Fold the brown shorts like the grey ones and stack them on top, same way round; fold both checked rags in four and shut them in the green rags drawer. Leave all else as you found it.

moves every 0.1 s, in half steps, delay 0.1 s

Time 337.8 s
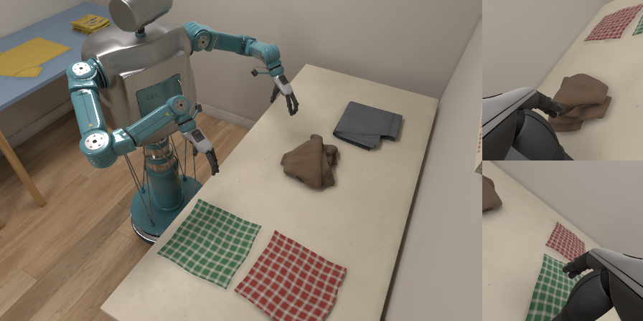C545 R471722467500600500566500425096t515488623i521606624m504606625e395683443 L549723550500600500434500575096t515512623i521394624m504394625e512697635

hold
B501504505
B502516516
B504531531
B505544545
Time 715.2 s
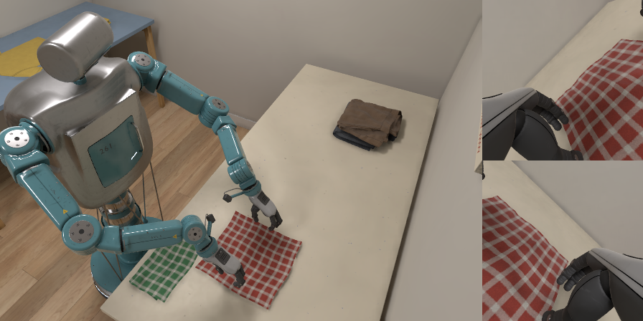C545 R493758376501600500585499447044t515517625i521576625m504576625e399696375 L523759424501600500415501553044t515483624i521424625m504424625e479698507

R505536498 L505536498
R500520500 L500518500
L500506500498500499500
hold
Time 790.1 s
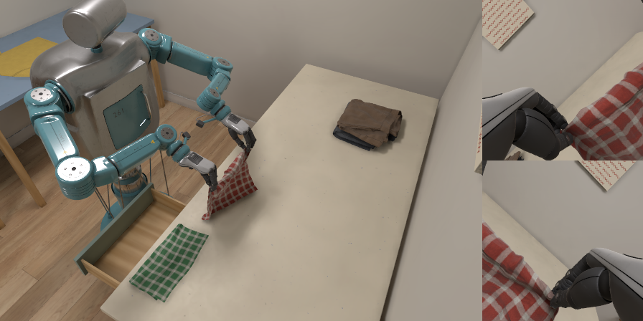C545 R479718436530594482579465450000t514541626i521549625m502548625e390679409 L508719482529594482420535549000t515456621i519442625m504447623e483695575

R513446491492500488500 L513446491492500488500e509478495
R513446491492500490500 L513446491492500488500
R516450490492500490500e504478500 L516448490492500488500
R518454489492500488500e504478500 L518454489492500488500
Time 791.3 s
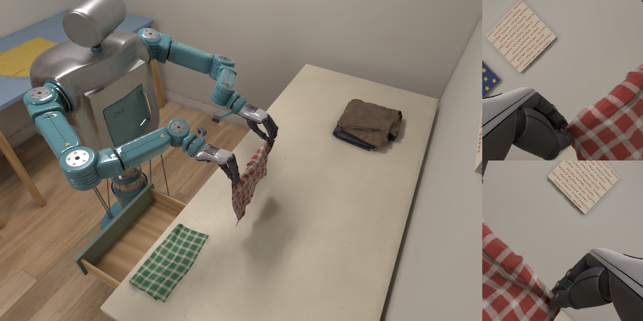C545 R499699424546584471571446455000t514541626i521549625m502548625e395672411 L528699470545584472428553545000t515456621i519442625m504447623e486688567

R549502470497498497500 L547502469495500496500i501520491e500492471
R547500469495500496500 L547500471495500496500
R538498476 L537500477497500497500
R527500484500500496500 L527500484499500497500
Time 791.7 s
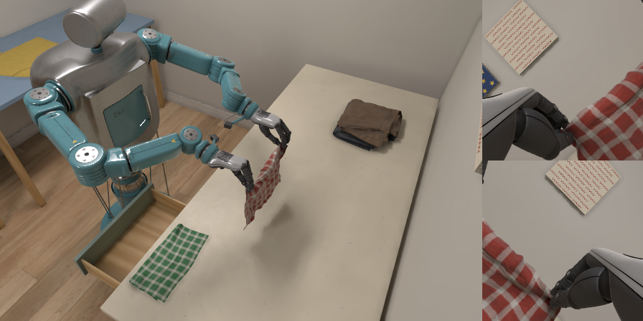C545 R509699417548582469570443456000t514541626i521549625m502548625e400672415 L538700463548583470430556544000t516456622i521443625m504447623e485686561

R513500491 L515498491
hold
R500500500
hold
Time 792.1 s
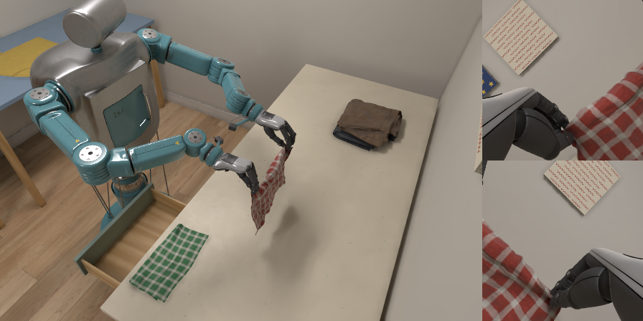C545 R512699416549582470569443456000t514541626i521549625m502548625e401672417 L541699462549582470430557543000t516456622i522443625m504447623e485686558

hold
R500500500
hold
hold
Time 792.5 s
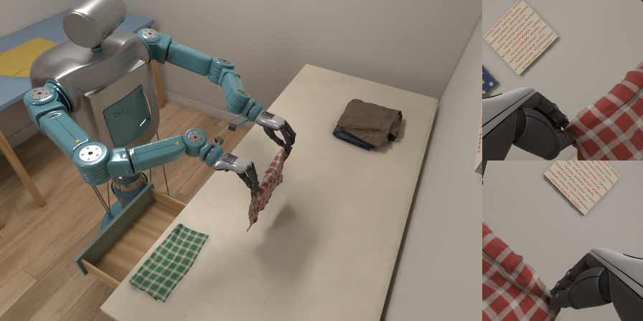C545 R512699416549582470569443456000t514541626i521549625m502548625e402672417 L541699462549582470430557543000t516456622i522443625m504447623e485686558

hold
hold
hold
hold
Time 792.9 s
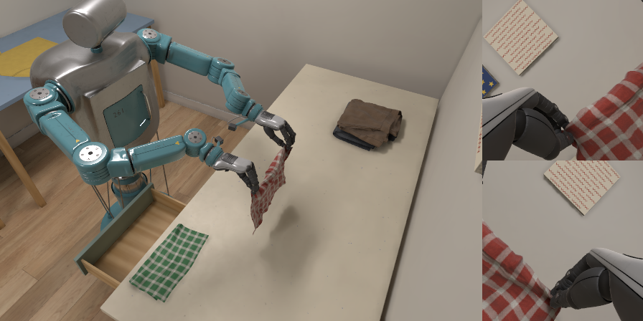C545 R512699416549582470569443456000t514541626i521549625m502548625e402672417 L541699462549582470430557543000t516456622i522443625m504447623e485686558

hold
hold
hold
hold
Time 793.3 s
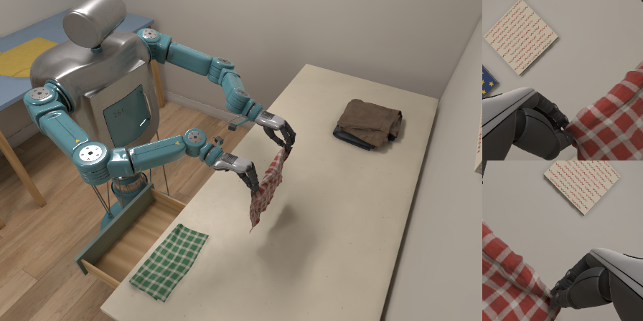C545 R512699416549582470569443456000t514541626i521549625m502548625e402672417 L541699462549582470430557543000t516456622i522443625m504447623e485686558

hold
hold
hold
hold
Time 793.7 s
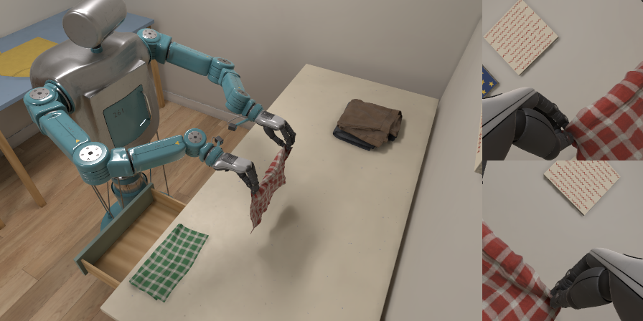C545 R512699416549582470569443456000t514541626i521549625m502548625e402672417 L541699462549582470430557543000t516456622i522443625m504447623e485686558

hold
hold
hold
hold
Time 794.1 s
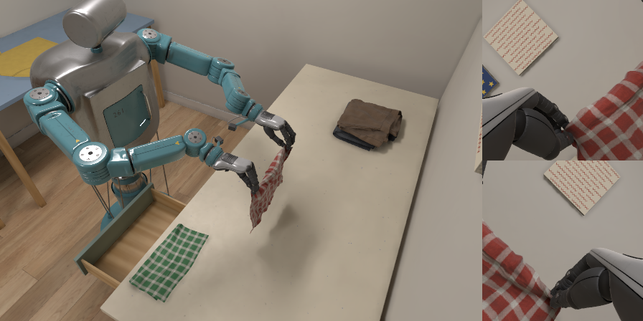C545 R512699416549582470569443456000t514541626i521549625m502548625e402672417 L541699462549582470430557543000t516456622i522443625m504447623e485686558

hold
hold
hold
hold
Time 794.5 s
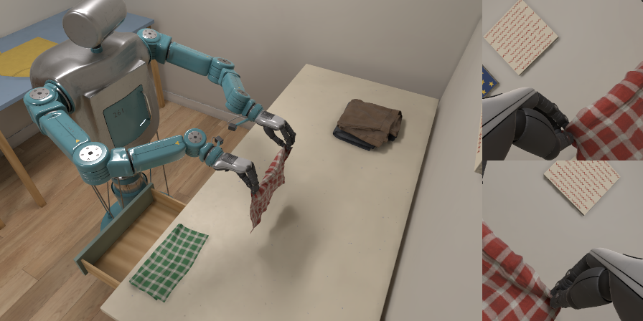C545 R512699416549582470569443456000t514541626i521549625m502548625e402672417 L541699462549582470430557543000t516456622i522443625m504447623e485686558

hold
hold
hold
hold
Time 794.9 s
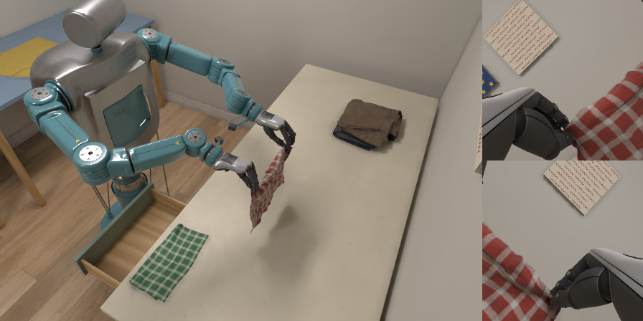C545 R512699416549582470569443456000t514541626i521549625m502548625e402672417 L541699462549582470430557543000t516456622i522443625m504447623e485686558

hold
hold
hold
R490502508499500502500 L490502508501500503500
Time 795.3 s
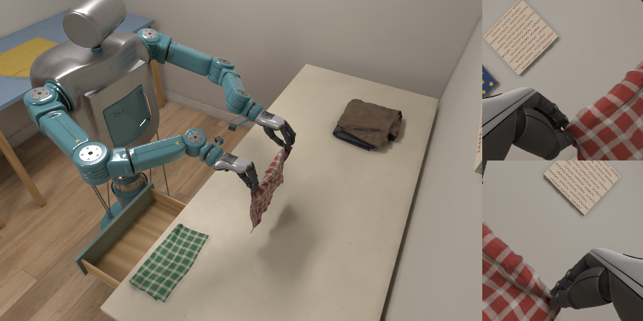C545 R512699416549582470569443456000t514541626i521549625m502548625e402672417 L541699462549582470430557543000t516456622i522443625m504447623e485686558

R478502519500500504500 L478502519
R466502531504500506500e486492487 L468504531504500506500
R459504541506500507500e484490486 L459504541506500507500
R453506544505500509500 L453504544505500509500
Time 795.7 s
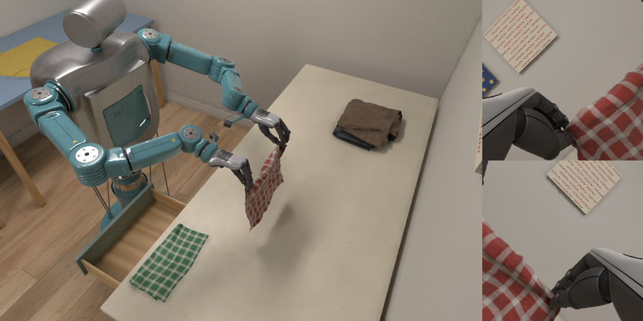C545 R506700421546584471571445455000t514541626i521549625m502548625e400672415 L535700466546584471429554544000t516456622i522443625m504447623e485687562

R453504544505500509500 L451506544505500509500
R453504544507500510500 L454506543507500510500e505496537
R454506543507500510500 L454506543507500510500
R454504543505500509500 L454504543507500510500
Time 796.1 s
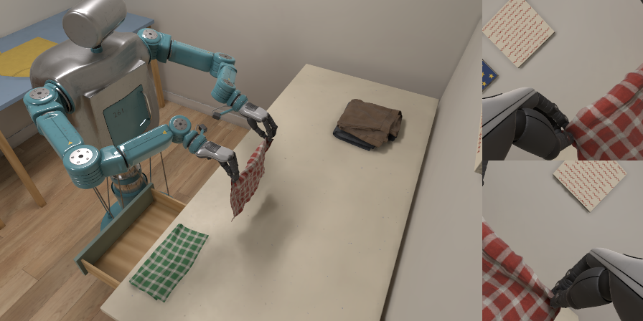C545 R495701431540588475575453453000t514541626i521549625m502548625e396672412 L523701477540588475425547547000t516456622i522443625m504447623e486687573

R452506542505500509500e494494495 L453504544507500510500
R451506544507500510500e495492496 L453506544507500510500
R453506544507500510500e498496499 L452506542505500509500i498519492m501507497
R454506543507500510500 L451506539505500509500
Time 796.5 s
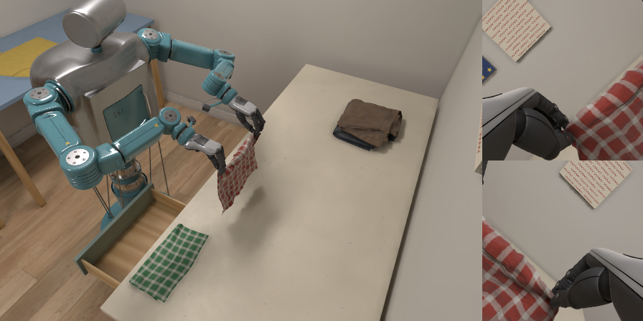C545 R484703441535591479577459452000t514541626i521549625m502548625e395671411 L513703486534591478423541548000t515456622i521443625m504447623e486687580

R451508539505500509500 L451508539507500510500
R450512536506500511500 L450510536508500510500t504477489i500520491
R448512536506500511500 L449512534508500510500
R449514534508500512500e500500500 L449514534508500512500
